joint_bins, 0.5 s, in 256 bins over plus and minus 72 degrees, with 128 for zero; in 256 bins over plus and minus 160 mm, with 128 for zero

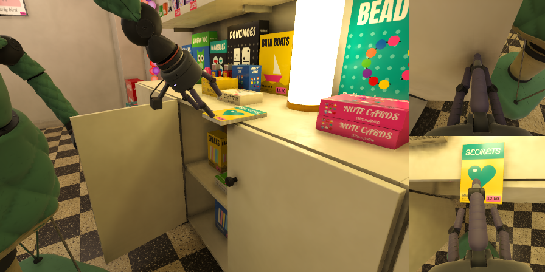R joints 47 -60 94 91 3 1 -44, 360 -484 367, 56 -36 -75, -29 -93 23, 69. L joints 12 77 14 71 -147 -73 54, 397 -20 155, -55 -79 -27, -79 38 48, 27. Torso joints 28. Camera -205 -653 490, 89 29 -34, 30 -95 -4

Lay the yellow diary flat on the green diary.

128 127 129 143 130 95 123 165 128 128 128 128 128 128 128 0 128
